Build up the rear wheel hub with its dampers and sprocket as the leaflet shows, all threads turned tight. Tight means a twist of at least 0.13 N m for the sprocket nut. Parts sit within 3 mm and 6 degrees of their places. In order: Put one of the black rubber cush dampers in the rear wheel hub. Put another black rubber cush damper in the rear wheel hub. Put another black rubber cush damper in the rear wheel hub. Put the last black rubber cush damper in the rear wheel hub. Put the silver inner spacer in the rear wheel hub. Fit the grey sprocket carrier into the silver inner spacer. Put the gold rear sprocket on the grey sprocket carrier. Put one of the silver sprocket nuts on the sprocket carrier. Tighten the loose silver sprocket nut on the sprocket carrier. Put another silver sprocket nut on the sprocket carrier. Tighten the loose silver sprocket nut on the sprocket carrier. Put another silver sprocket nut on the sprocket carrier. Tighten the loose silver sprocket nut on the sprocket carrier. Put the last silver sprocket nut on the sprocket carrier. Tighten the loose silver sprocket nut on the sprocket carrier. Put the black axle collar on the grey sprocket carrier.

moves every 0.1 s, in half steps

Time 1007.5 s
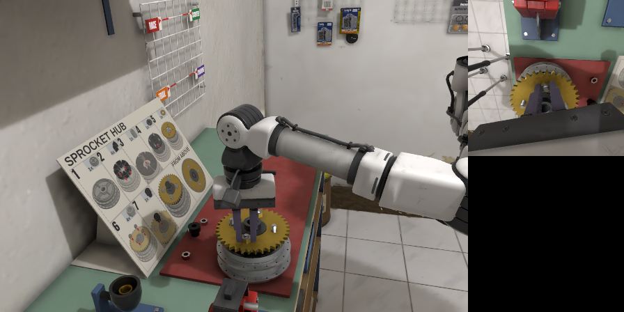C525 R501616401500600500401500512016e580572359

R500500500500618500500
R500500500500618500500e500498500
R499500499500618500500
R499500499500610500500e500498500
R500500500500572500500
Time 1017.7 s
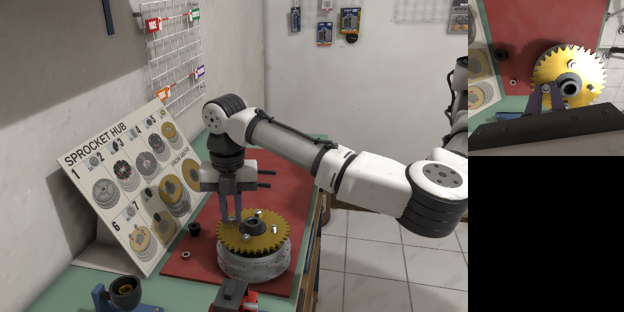C525 R494615415500600500599500484016e569577368

R499500499500622500500
R499500499500622500500
R500500500500622500500
R500500500500622500500
R499500501500622500500
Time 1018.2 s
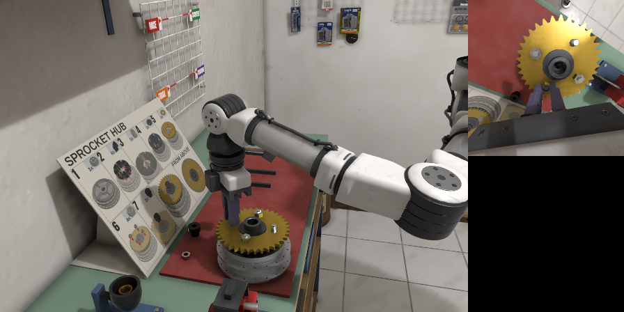C525 R494615415500600500530500405016e568578368

R499500499500622500500
R497500500501622501500
R497500500501622501500
R497500500501622501500e509430487
R499500501501624501500
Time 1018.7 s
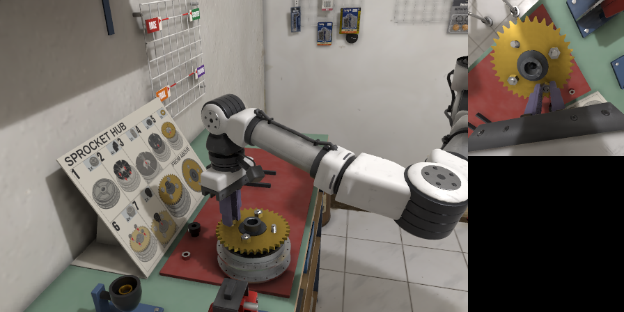C525 R494615415500600500429500429016e569574367

R500500500500622503500
R500500503499622501500e501498499
R500500503500622500500
R499500501500624500500e501496499
R499500501500624500500
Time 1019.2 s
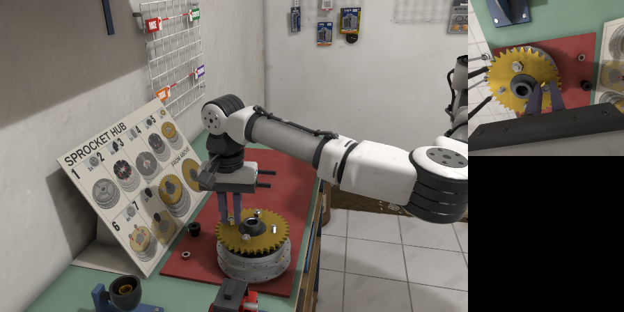C525 R493615415500600500405500531016e569570367

R500500503501622501500e501498499
R500500503501622501500
R500500503501622501500e501498499
R500500503500622500500
R500500503500616500510e501500499
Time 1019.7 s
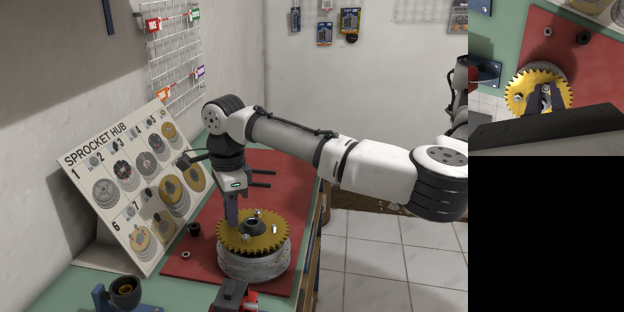C525 R493615415500600499484501599016e569570367

R500500503501574501508
R500500503501530501500
hold
hold
hold
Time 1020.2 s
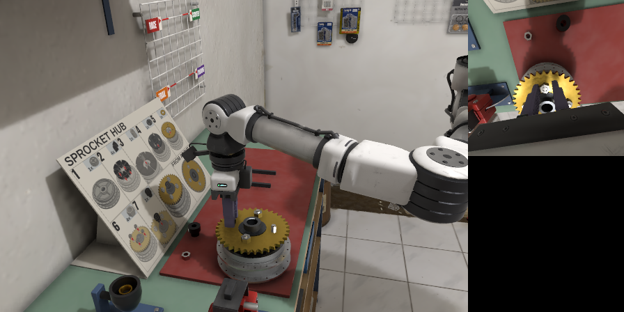C525 R493615416499600500518500598024e569570367

hold
hold
R500500497499450499500e497496500
R500500497500402497500
R501500499500380500500e501498499
R500500500500380500500
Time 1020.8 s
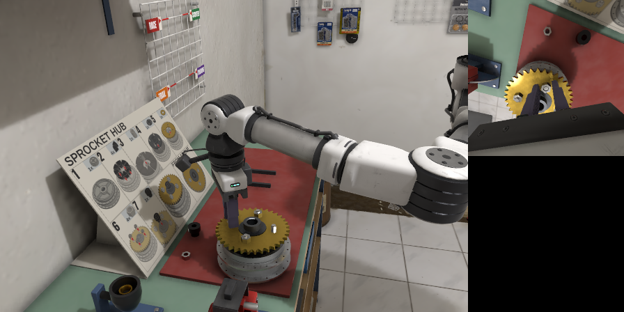C525 R494615415500600500463500593024e569570367

R500498500500380500500e501496499
R500500500500378500500
R501500499499378499500
R500500500499378499500
R500500500500378500500
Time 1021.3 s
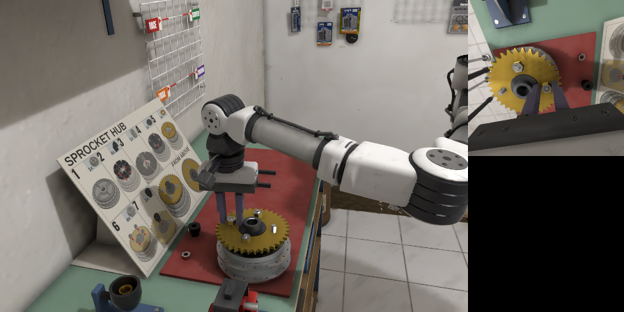C525 R494615415500600500401500511024e569571367

R500500500500378500500
R500500500500380500500
R499500501499380499500
R499500501499378499500
R500500500500378500500
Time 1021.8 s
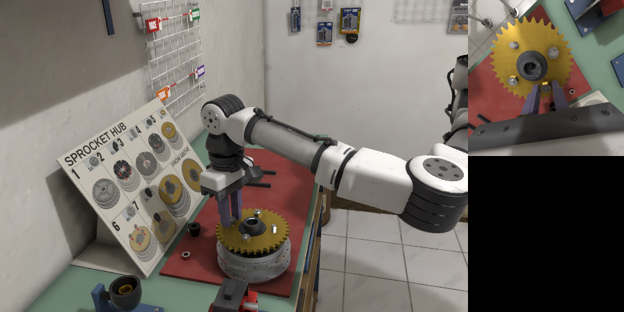C525 R493615415500600500445500417024e569575368

R501500499499378501500
R500500500500378500500
R500500500500380500500
R500500500499380499500
R501500501500378500500
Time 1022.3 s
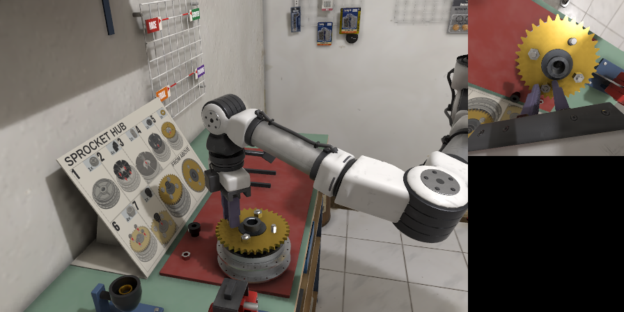C525 R494615415500600500548500412024e568580369

R500500500500378500500
R500500500500378500500
R500500500500378500500
R500500500500380500500
R500500500499388499483e515388473
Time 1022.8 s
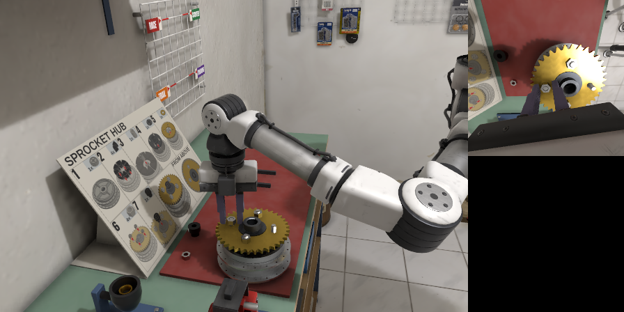C525 R494615415500600500600500502024e567586371

R500500500499426499500
hold
hold
hold
R500500500500500500500
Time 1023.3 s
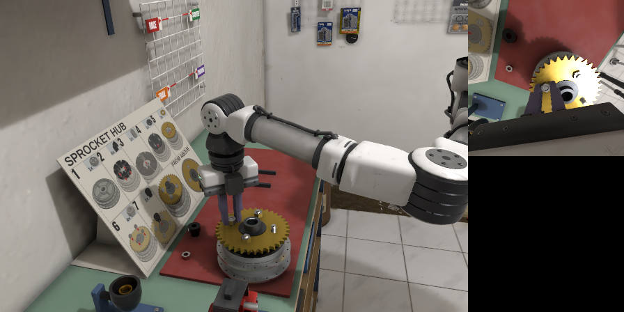C525 R494615415500600500594500534016e569571367

hold
hold
R500500500500550500500
R500502500500598500500
R500502500500620500500
R500502500501622499500
